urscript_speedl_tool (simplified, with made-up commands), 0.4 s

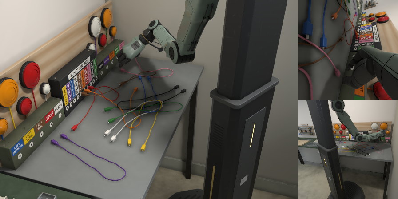R -149 827 1672, -52 77 37, -58 0 -81, 10, tips 19 35 149, 21 77 150, 8 52 89, -13 49 80. Base. Camera 880, -1 54 84, 100 1 0

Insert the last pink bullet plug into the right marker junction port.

speedl(in_tool([0.045, 0.000, 0.054, 0.03, 0.00, 0.04]), a=5)
rq_move(233)
set_thumb([0.000, 0.000, 0.000])
set_index([0.000, 0.000, 0.000])
set_middle([0.000, 0.000, 0.000])
set_ring([0.000, 0.000, 0.000])
set_base([0.000, 0.000, 0.000])
